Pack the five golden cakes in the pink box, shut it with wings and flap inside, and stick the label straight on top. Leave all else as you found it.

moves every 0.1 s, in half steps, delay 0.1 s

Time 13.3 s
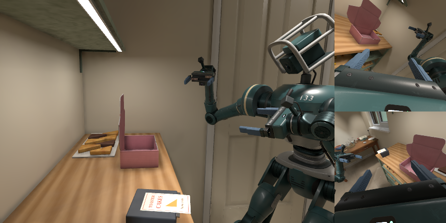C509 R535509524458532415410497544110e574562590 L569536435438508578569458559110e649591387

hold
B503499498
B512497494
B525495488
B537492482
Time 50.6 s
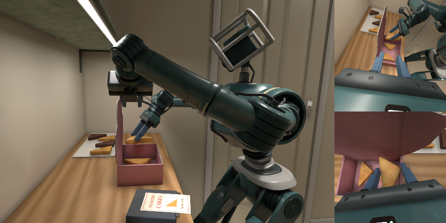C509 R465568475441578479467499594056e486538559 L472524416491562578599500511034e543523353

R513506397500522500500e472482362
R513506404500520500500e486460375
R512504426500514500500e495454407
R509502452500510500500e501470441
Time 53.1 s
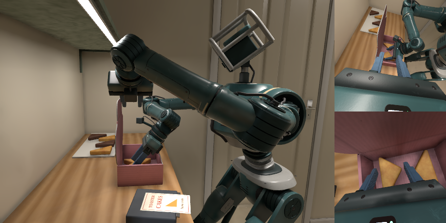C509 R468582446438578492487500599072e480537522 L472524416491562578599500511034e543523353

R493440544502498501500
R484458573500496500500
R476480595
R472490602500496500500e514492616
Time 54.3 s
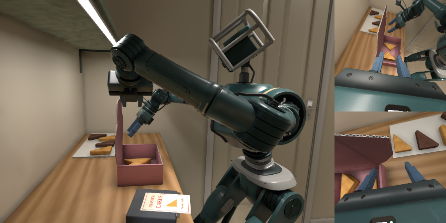C509 R455567498438577487480500598078e499531579 L472524416491562578599500511034e543523353

R463506598
R459510596500494500500
R457512593499484502500
R455514587499472502500
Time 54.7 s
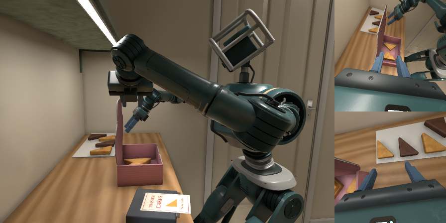C509 R448568519438577485477500597078e516531593 L472524416491562578599500511034e543523353

R453518583501464503500
R451522583500464504500
R447526581498464503500
R446530580498464503500
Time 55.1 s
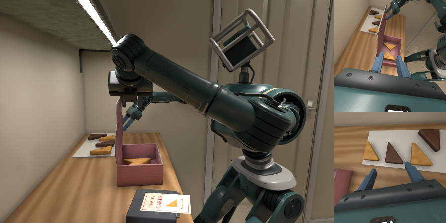C509 R439571535442577473458500591078e528531600 L472524416491562578599500511034e543523353

R449530574500464504500
R454528566500468504500
R464520551499476502500
R477512533499484502500
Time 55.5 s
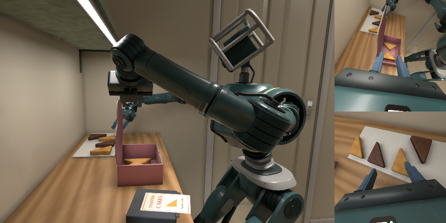C509 R427578554450575457435500576078e526532599 L472524416491562578599500511034e543523353

R488506516501492503500
hold
hold
hold
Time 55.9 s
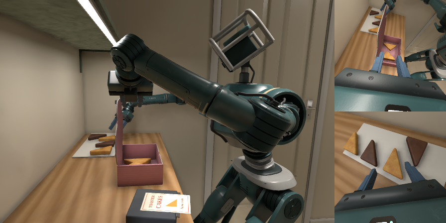C509 R424580558452574453430500571078e524533598 L472524416491562578599500511034e543523353

R497516498500498500500
R493530496e487500495
R489538491e482502492
R487534490e482504492
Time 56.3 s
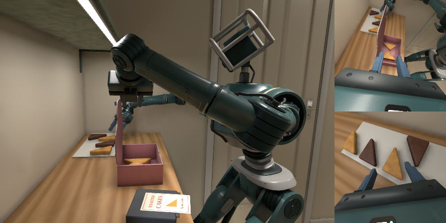C509 R424583558453574452429500570078e523533597 L472524416491562578599500511034e543523353

R488532489
R488524489
R492516493
hold
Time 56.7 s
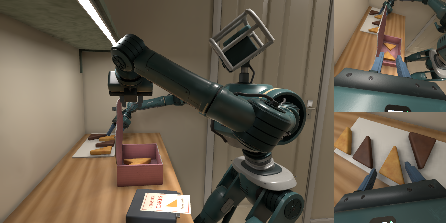C509 R421590556453574452429500570078e519535595 L472524416491562578599500511034e543523353

R500500500
R500500500500500500497
R500500500
hold
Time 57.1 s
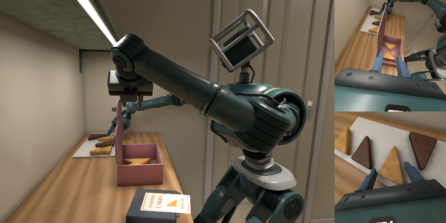C509 R420590555453574452429500570075e518535595 L472524416491562578599500511034e543523353

R500500500500500500497
hold
R500500500500500500497
hold
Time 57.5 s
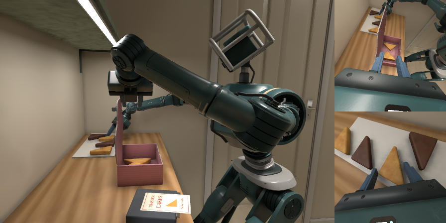C509 R420590555453574452429500570069e518535595 L472524416491562578599500511034e543523353

R500500500500500500497
hold
R500500500500500500497
hold
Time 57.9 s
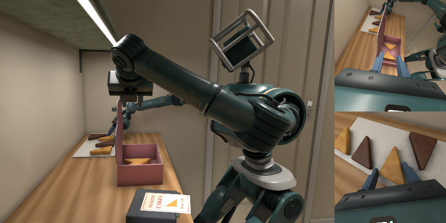C509 R420590555453574452429500570063e518535595 L472524416491562578599500511034e543523353

R500500500500500500497
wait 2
R502496501
R502484501
R501466498500500500497
R509448489500502500500
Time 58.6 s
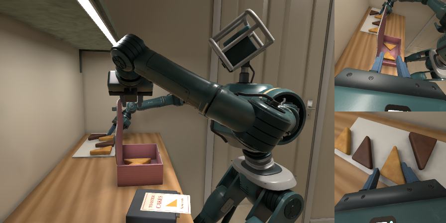C509 R421589555453574452429500570061e519534595 L472524416491562578599500511034e543523353

R522438478501506498500
R542448459500514500500
R560468440500518500500
R568480428500520500497
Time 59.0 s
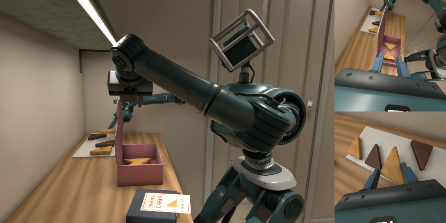C509 R424579552451574454431500573060e523532598 L472524416491562578599500511034e543523353

R569480427500522500500
R568480428498522499500
R569480427498522499500
R569482427501522498500
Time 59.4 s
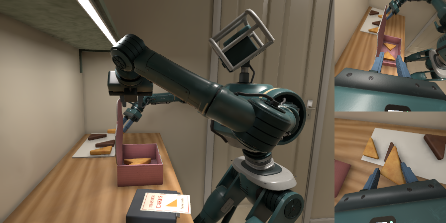C509 R439574535444574463445499583059e530531600 L472524416491562578599500511034e543523353

R569482427501522498500
R568482426498524499497
R566484425498524499500
R561486422500524500500e417494455 Le500498500
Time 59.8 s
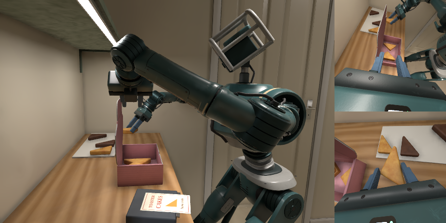C509 R454569519439574473459499591058e525531598 L472524416491562578599500511034e543523353

R554490418500524500500e396490432
R548492412500522500500e384492409
R543498407498518499500e387494392
R535500402500514500500
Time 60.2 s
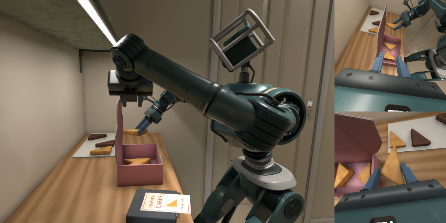C509 R466567501435574483475499597057e505530585 L472524416491562578599500511034e543523353

R526506402500510500500
R516510403500508500497
R507512410500508500500
R505510430500506500500e471498410
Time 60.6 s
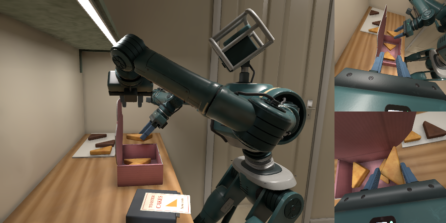C509 R471568481434574489483500599056e486530558 L472524416491562578599500511034e543523353

R503506454498504499500
R501502478
hold
hold
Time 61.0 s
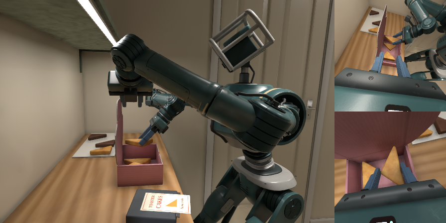C509 R472569470434574491487500599055e481530544 L472524416491562578599500511034e543523353

hold
R497512501
R496526500
R494544499
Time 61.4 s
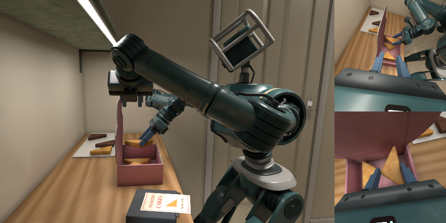C509 R471571470434574491486500599055e481531544 L472524416491562578599500511034e543523353

R494556499
R496554500500500500497
R496542500
R498530499
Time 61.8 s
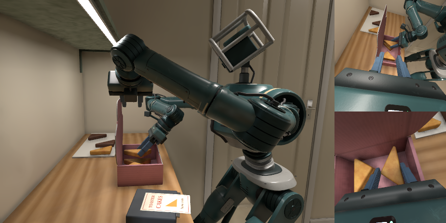C509 R470582470434574491487500599055e482536545 L472524416491562578599500511034e543523353

R500522500500500500517
R500512500
hold
hold
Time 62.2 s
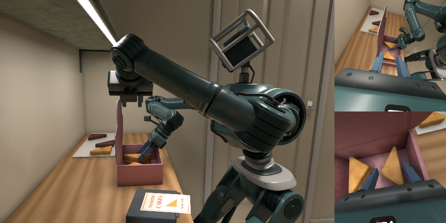C509 R470586469434574491487500599071e482539545 L472524416491562578599500511034e543523353

R500498500
R503484499
R503466502
R504442505
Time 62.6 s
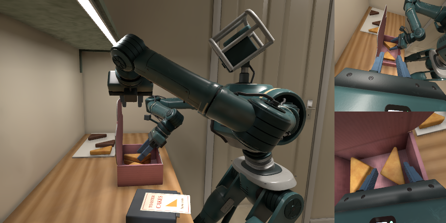C509 R470584469434574491487500599072e482539545 L472524416491562578599500511034e543523353

R502428517500498500506e503456520
R493438544500490500500e516458564
R484458573500482500500
R475474592499478502500
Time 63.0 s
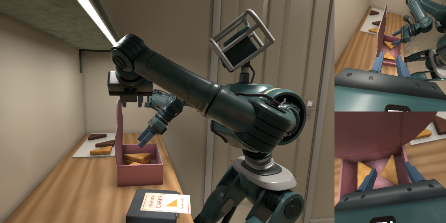C509 R470571476434574488482500598078e483531551 L472524416491562578599500511034e543523353

R470484598499478502500
R463492594499476502500
R452500588499474502500
R438508573501472503500
